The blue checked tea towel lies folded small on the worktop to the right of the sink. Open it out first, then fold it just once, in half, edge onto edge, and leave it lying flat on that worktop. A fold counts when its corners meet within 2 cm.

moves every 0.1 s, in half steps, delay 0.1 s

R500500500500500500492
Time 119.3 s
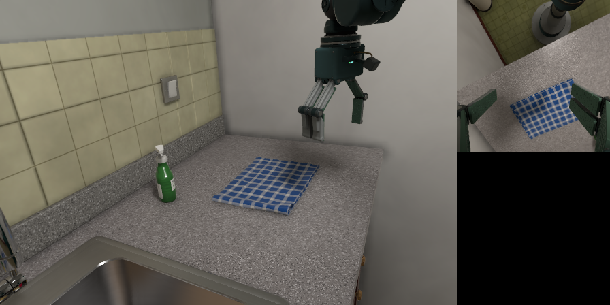C521 R567565446500600500418500443164e594412311

R496504505500498500500
R489510512500496500473
R478520526500490500500
R467530538500486500460
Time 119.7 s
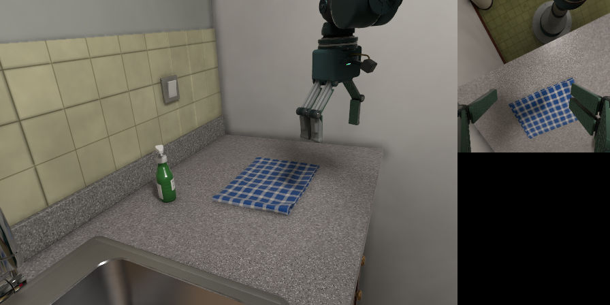C521 R564568449500600500420500440146e593412316

R457538551500482500465
R448544557500478500467
R450544558501478502500
R455540552501482502486
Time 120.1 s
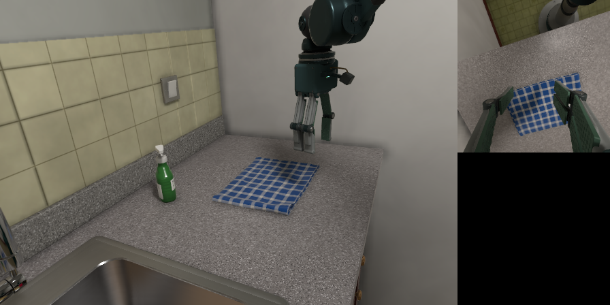C521 R555576459501600500429500429094e589415329

R465530539501486502500
R475520528501490502500
R488510515501494502500
hold
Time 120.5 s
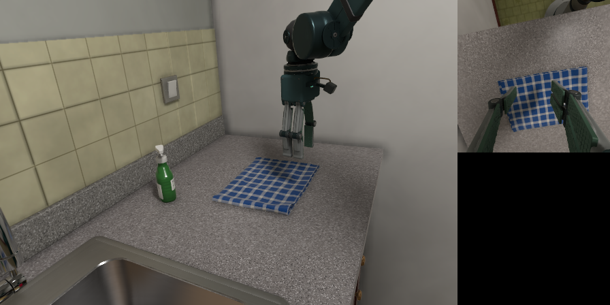C521 R548582467501600499436500423085e584418342

hold
hold
R500502500
R496510505
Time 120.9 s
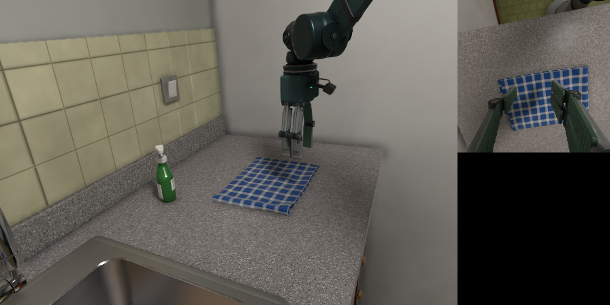C521 R548582467500600500437500422085e584419343

R490522511500498500500
R484538520500494500500
R481550526500492500500
R477562531500492500500
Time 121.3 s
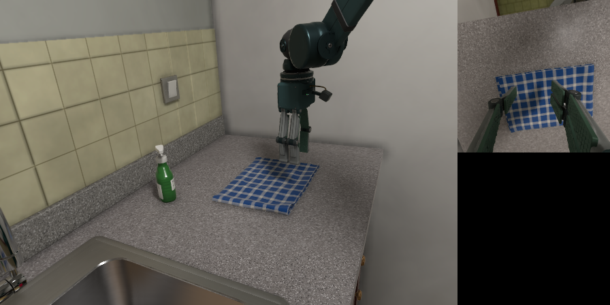C521 R545590471500600500440500420085e581422351

R476564532500492500500
R480556527501494502500
R487542518501496502500
R494534509
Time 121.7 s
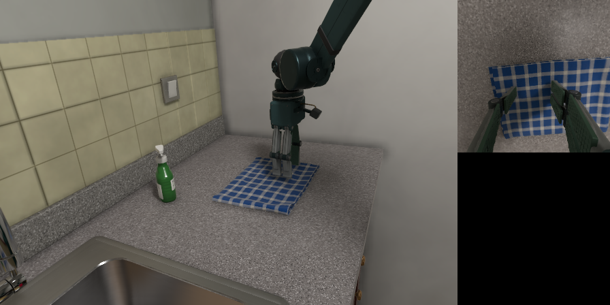C521 R541602477500600500443500418085e577427361

R498530504
R500526500
R499522498
R500524500
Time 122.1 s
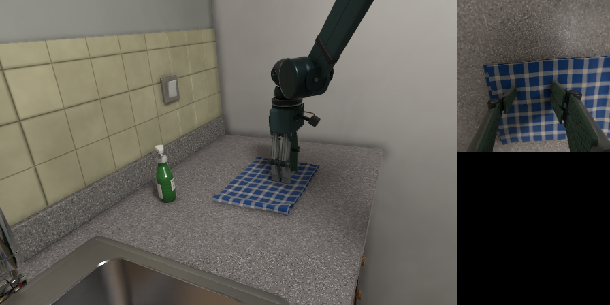C521 R540606477500600500444500417087e575429366

hold
hold
R512514504
R530506509
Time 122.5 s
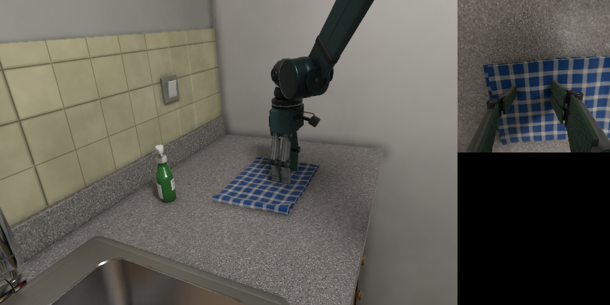C521 R540606477500600500444500417087e575429366

R554506518
R569506522
R578506526
R582506528
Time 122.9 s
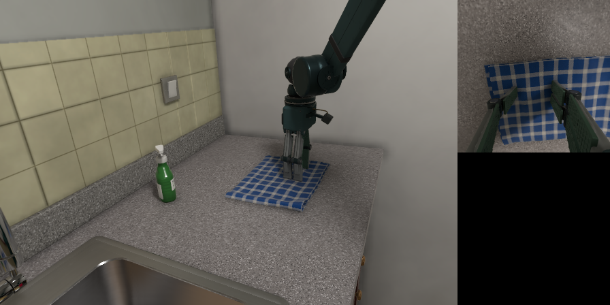C521 R552606481499600499444499417085e579430368

R585506529
R585506529
R584506527
R582506528
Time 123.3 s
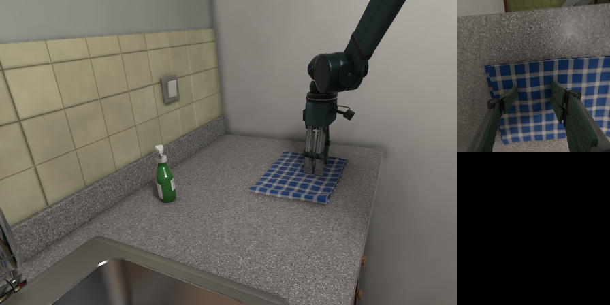C521 R569606487498600499444498417085e586430371

R579506527
R576506525
R560506519
R540506515
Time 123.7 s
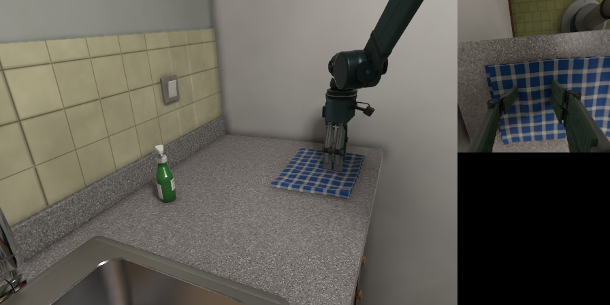C521 R586606493498600499444498417085e593432374

R522506508
hold
hold
R503496501
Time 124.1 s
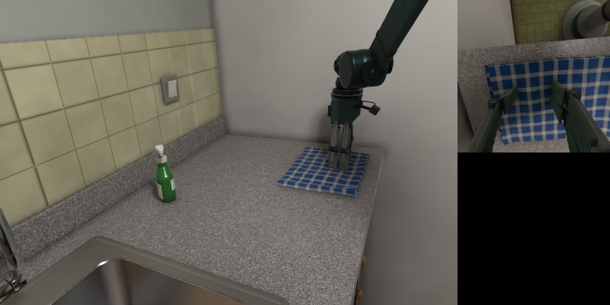C521 R589606494499600500444499417085e594432375

R502482503501498497497
R502462511
R500448522502498499493
R501450547500496500500
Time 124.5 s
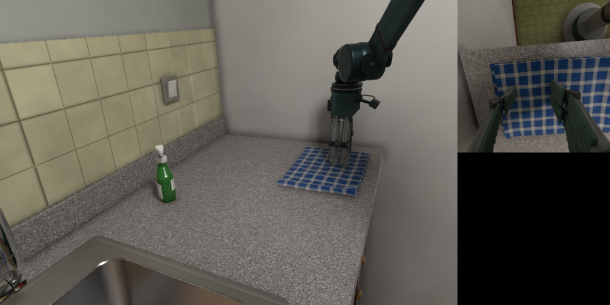C521 R590600496500600500444500417080e594431372

R503460572500494500495
R506466584500494500500
R506468579503494501497
R504494569
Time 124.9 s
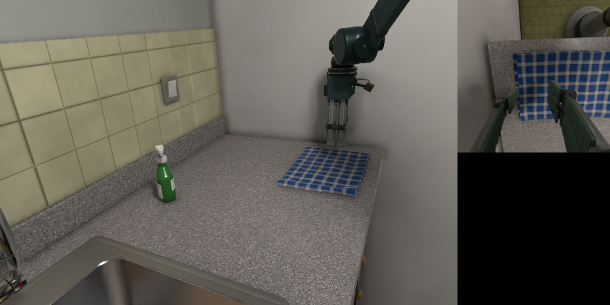C521 R590591511500600498448499415071e595433376

R504520550503496501500
R502530529
R501526509
R500514500
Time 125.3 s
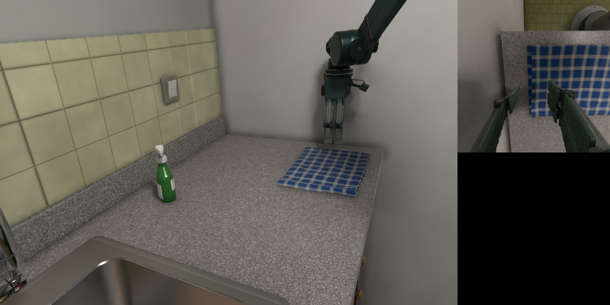C521 R591595520500600499450499413070e595439385

hold
R500500500502500499500
R500500500
hold
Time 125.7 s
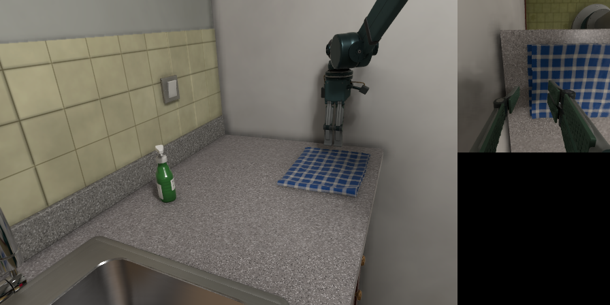C521 R591596520500600500450500413070e595439385

hold
R499510491500500500490
R499520484500500500480
R499530484
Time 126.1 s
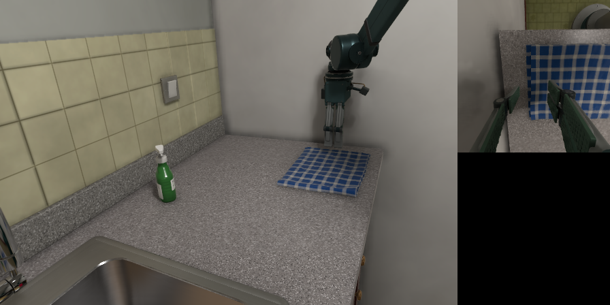C521 R591598519500600500450500413070e595439385

R500536486
R499534491
R500526496498500501460
R500516500498498501460
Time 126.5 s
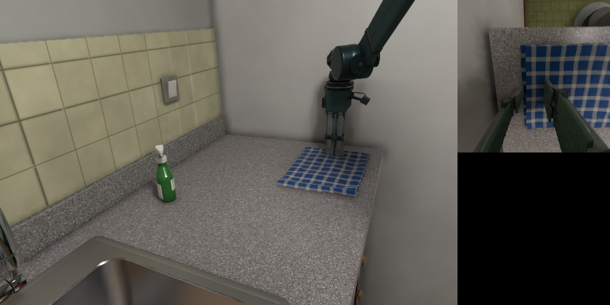C521 R591605516500600500450500413046e594440386

R500504500500496500462
hold
hold
hold
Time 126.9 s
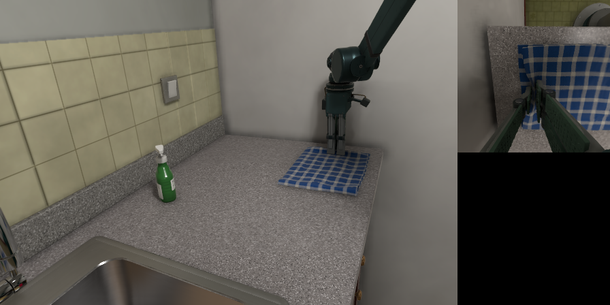C521 R591606516500600500451500413007e595441387

hold
R501502502
hold
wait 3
R498490497
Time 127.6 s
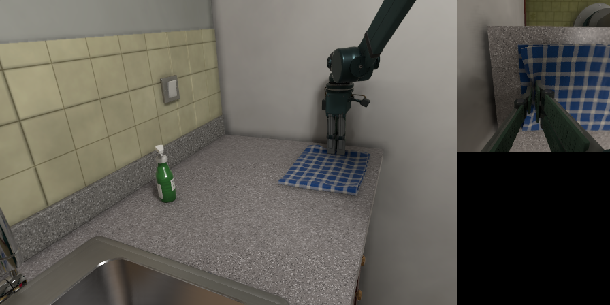C521 R591606516500600500452500413006e595441387

R495478492
R490464485
R491456482
R492460484
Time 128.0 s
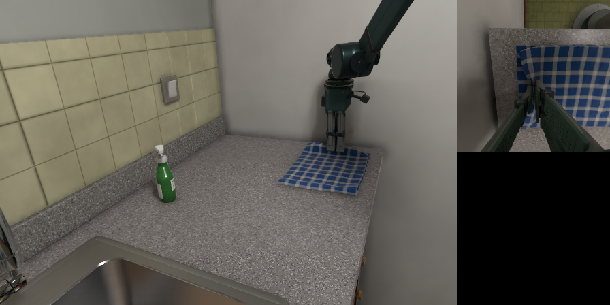C521 R590601514500600500451500413006e594438384

R494474490
R496488493
hold
hold
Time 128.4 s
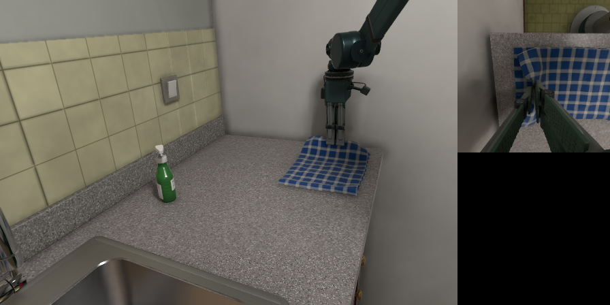C521 R588595512500600500452500413006e594435379

hold
R495490492
R487480480
R479464464
